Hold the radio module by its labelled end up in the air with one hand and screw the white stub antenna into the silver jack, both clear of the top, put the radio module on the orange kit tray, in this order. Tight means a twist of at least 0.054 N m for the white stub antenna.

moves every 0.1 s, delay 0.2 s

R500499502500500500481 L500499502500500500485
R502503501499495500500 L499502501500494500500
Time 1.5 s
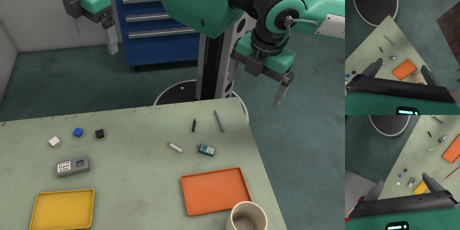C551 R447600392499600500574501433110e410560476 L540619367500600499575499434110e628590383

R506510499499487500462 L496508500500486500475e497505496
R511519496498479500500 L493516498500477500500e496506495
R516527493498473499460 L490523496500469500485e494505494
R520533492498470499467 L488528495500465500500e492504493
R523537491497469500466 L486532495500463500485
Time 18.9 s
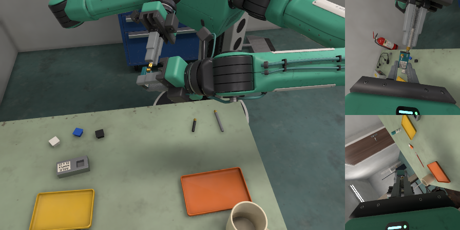C551 R479607380482535408554582520008e410626461 L476612367418546534554582520024e611594371

R499499501491518452500
R500499501491518452500
R499499501490518452500e540543499
R499499501490518452500e533533501
R499499502490518452500e520518501
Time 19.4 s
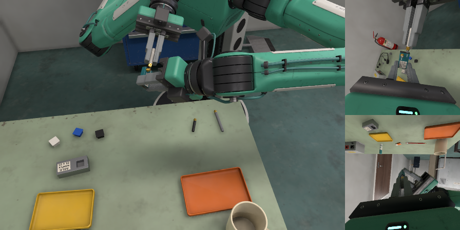C551 R479607380482535408598508484008e429652460 L476612366418546534554582520024e611594371

R499499502490518451500e507506500
R500499501490518452500e503503500
R500499501490517452500e502501500
R500499501490518451500e500502501
R500499501491516455510e498499500
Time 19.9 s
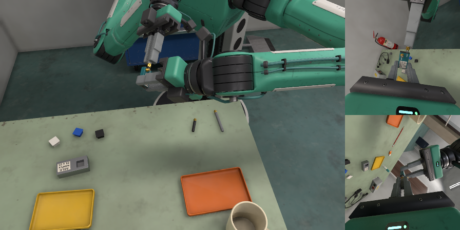C551 R479607380481535408557428461008e435657460 L475612366418546533554582520024e611594371

R500499501494510471500e498498500
hold
R500499502
R500499502500500500500
hold
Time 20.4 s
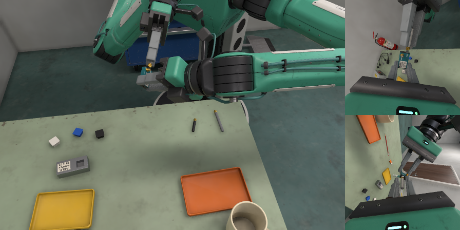C551 R479607380482535408515408463018e434657460 L476612367418546534554582519024e611595371

hold
R501498502504492521500
R501498502508484541500e461464500
R500498502509481550500
R500499502510481550500e460450503
R500499502511481549500
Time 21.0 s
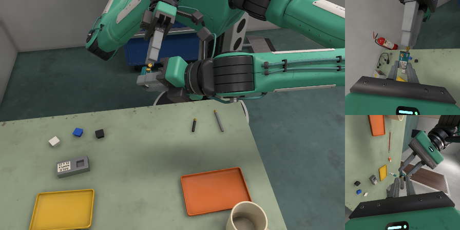C551 R479607380482535408553424461018e422645460 L476612367418546534554582519024e611595370

R500499502511480550500
R500500502510481550500e476446506
R501499502510481549500
R501499502510481549500
R500499502510481549500e489445509
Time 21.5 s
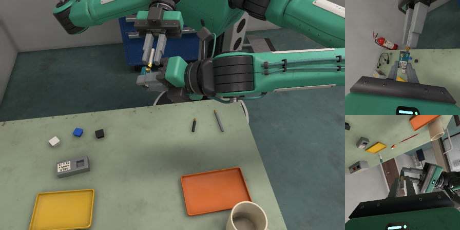C551 R479607380482534408598507483018e407616462 L475612367418546534554582519024e611594371

R500499502511481550500
R500499502511481550500
R500499501510481549500e502446511
R500499501510481549500
R501499502510481550500
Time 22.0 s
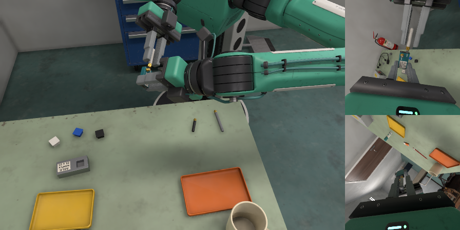C551 R479607380482535408552583521018e404587468 L476612367418546534554582519024e611594371

R501499502510481550500
R500499502511481550500e518450513
R500499502511481549500
R500499502510481549500
R500499502510481550500e529456512
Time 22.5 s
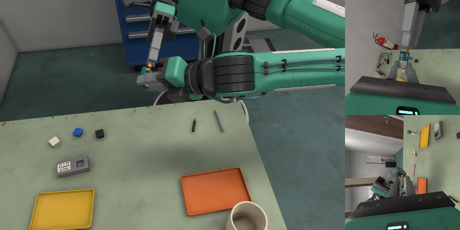C551 R479607380482535408457581539018e412560474 L475612367418546534554582519024e611595371

R500499502510481550500
R500499502510481550500
R500500502510481550500e540462514
R500499502510482546500
R500499502506489529500
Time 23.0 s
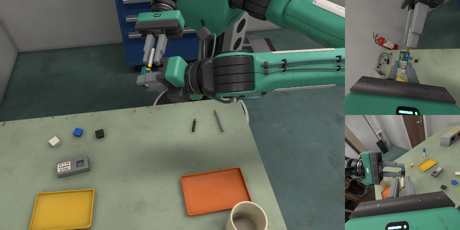C551 R479607380481534408402504521018e430537482 L476612367418546534554582519024e611594371

R500499502
hold
R499499502500500499482
hold
hold
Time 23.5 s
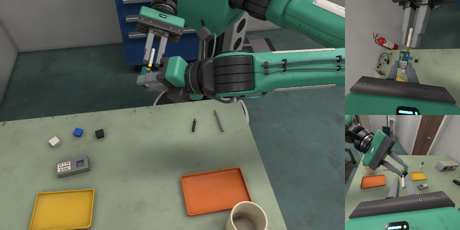C551 R479607380482534408405469507017e437532484 L475612367418546534554582519024e611594370

hold
R501499501500501497500
R501499501497507480500
R501499502492514462500
R500500501490517452500
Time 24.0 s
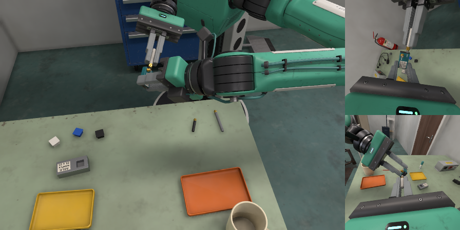C551 R479607380481535408404473510008e434534483 L476612367418546534554582519024e611594371

R500500501490518450500e461540485
R500499502491518451500
R501498502490518451500
R501499502490518451500
R500499501490517451500e475547488
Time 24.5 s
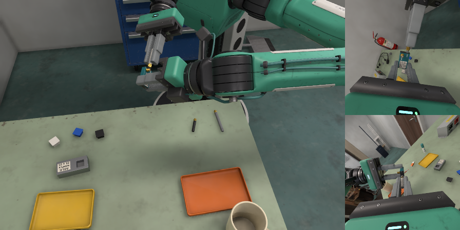C551 R479607380481535408426557537008e415555475 L476612367418546534554582520024e611594371

R500499501490517451500
R500499502490518451500
R500499502490518452500e486550489
R500499502490518452500
R500499502490518451500
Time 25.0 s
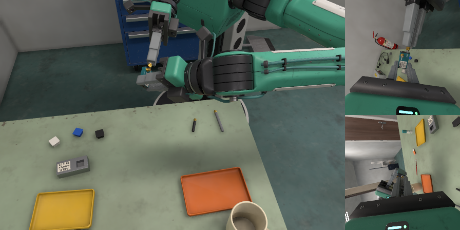C551 R479607380481535408513594533008e405580469 L475612367418546533554582519024e611594371

R500499502490518451500e496555491
R500499501490518451500
R500499501490518451500e506554492 Le498501499
R501499502490518451500
R501499502490518452500
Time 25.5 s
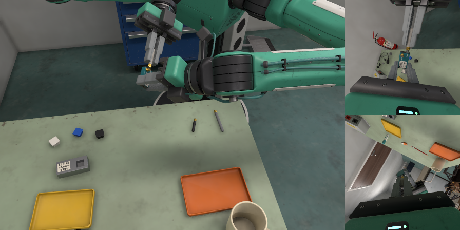C551 R479607380482535408588547500008e405609463 L476612367418546534554582519024e611594371

R500499502490518452500e519555494
R500499501490518451500
R500499502490518451500e527551496
R501499502490518452500
R501499501489518452500e536547498
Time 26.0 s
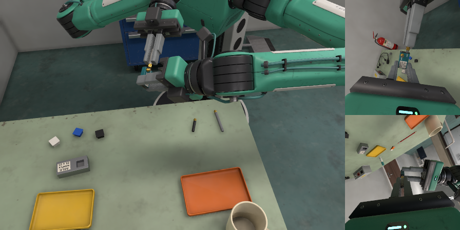C551 R479607380482536408585459467008e416637460 L476612367418546534554582519024e611594371

R501499501489518452500
R500499502490518452500e540540501
R500499502490518451500e522520501
R500498501490519451500e517515501
R500498501491517456510
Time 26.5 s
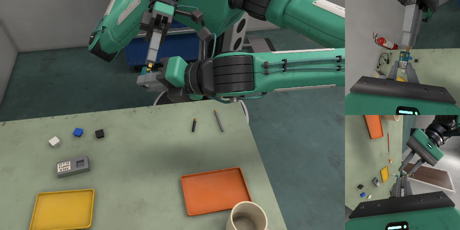C551 R479607380482535408507407463008e434657460 L476612367418546534554582519024e611594370

R500499501494511472500e526517501
R501499501497504490500
hold
hold
hold
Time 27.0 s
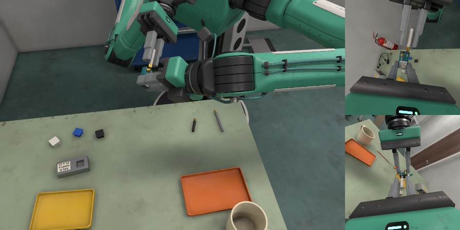C551 R479607380482535408453415477018e443663460 L476612367418546534554582520024e611595370

hold
hold
hold
R500499502504492521500
R501499502508484542500e457468498
R499499502510481551500
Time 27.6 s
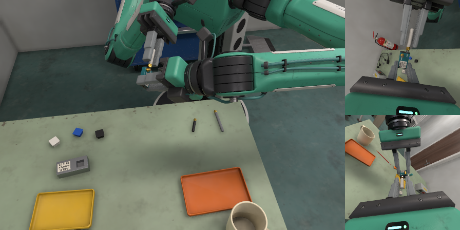C551 R480607380482535408464411473018e440661460 L476612367418546534554582519024e611595370

R499499502511480551500e452454501
R501499502511480551500
R501498502511480551500e462447503
R501499502510480550500
R500499501510480551500e472443506
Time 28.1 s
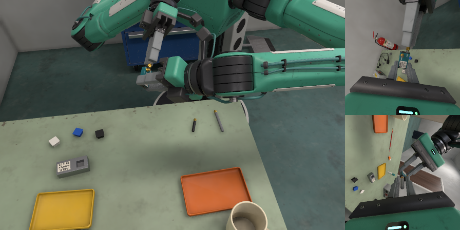C551 R479607380482535408560430462018e416636460 L476612367418546534554582519024e611595371

R500499502511480551500
R500498502511481551500
R501499502510481550500e489443508
R501499502510480550500
R500499502511480551500
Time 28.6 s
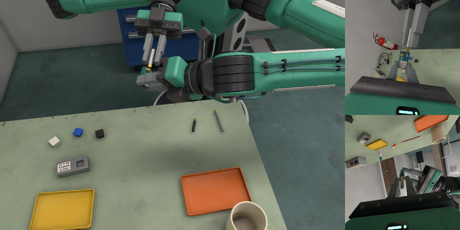C551 R479607380482534408598517487018e405606464 L475612367418546534554582519024e611595371

R500500502511481551500e502445510
R500499502510481551500
R500499502511480551500
R500499502511480551500e514448512
R500499502510481550500
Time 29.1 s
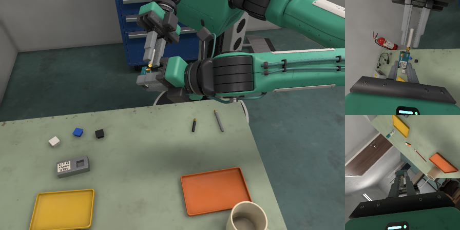C551 R479607380482535408540588525018e406577470 L476612367418546534554582519024e611595371

R501499502510481551500
R501499502511480551500e526453513
R500499502511480551500
R500499502510480551500
R500499502510481551500e538459513
